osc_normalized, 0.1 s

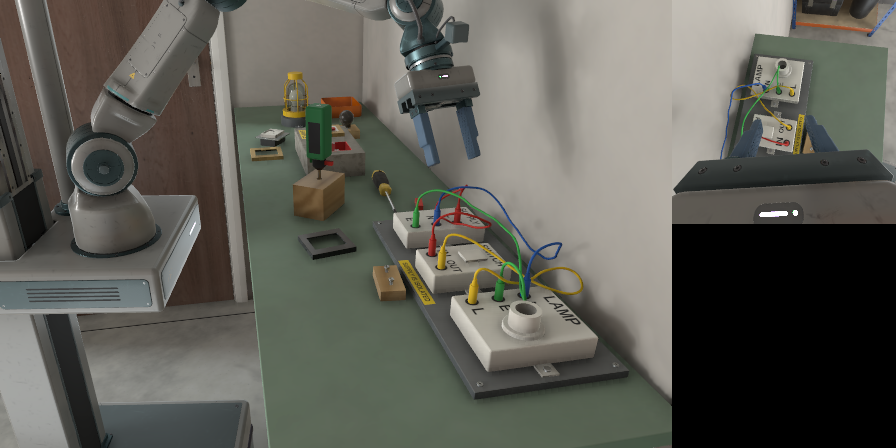R 647 -200 232, 21 -47 -86, -92 -40 -1, 60. Base. Camera 463 -961 482, 2 90 -43, 100 -2 -1

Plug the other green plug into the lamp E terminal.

[-0.099, -0.010, 0.070, 0.051, 0.020, 0.027, -0.09, 0.000, 0.000, 0.000]
